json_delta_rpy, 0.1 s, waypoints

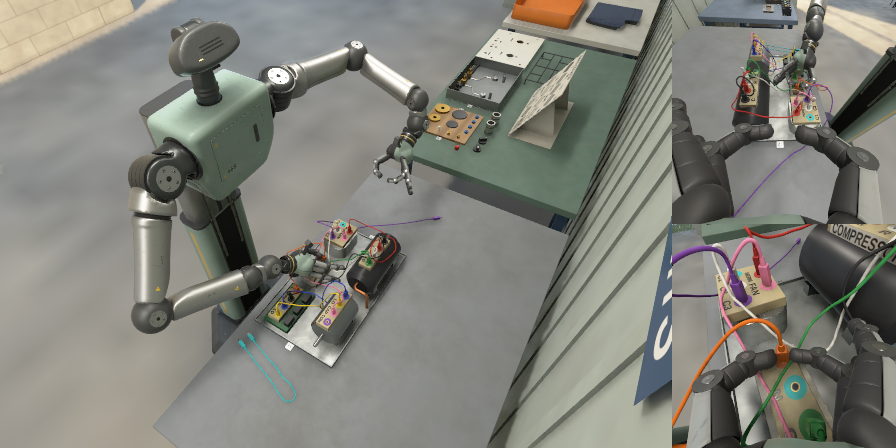R 350 59 53, 31 80 -51, 94 -35 2, 12, tips 0 -17 128, 23 78 145, 0 13 131, -23 88 141. L 421 325 245, -7 -87 -49, -100 9 -2, 22, tips 0 21 129, 23 -102 129, 0 -19 130, -23 -98 133. Base. Camera 905 -640 1247, -38 54 -75, 84 55 -4

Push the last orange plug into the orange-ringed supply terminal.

{"right": {"position": {"x": 0.2, "y": 0.1, "z": 0.0}, "rotation": {"roll": 0.6, "pitch": -0.2, "yaw": 0.5}, "grip": 0.17, "thumb": {"thumb_x": 0.0, "thumb_y": -5.1, "thumb_z": 0.0}, "index": {"index_x": 0.0, "index_y": 17.0, "index_z": -9.7}, "middle": {"middle_x": 0.0, "middle_y": 5.8, "middle_z": -1.0}, "ring": {"ring_x": 0.0, "ring_y": 9.4, "ring_z": -7.2}}, "left": {"position": {"x": -0.5, "y": -0.7, "z": -0.1}, "rotation": {"roll": 0.4, "pitch": -0.2, "yaw": -0.2}, "grip": 0.18, "thumb": {"thumb_x": 0.0, "thumb_y": 0.3, "thumb_z": 0.5}, "index": {"index_x": 0.0, "index_y": 0.1, "index_z": 0.2}, "middle": {"middle_x": 0.0, "middle_y": -0.4, "middle_z": 0.0}, "ring": {"ring_x": 0.0, "ring_y": -3.7, "ring_z": -3.7}}, "base": {"forward": -0.2, "left": 0.6, "turn_left": 0.0}}
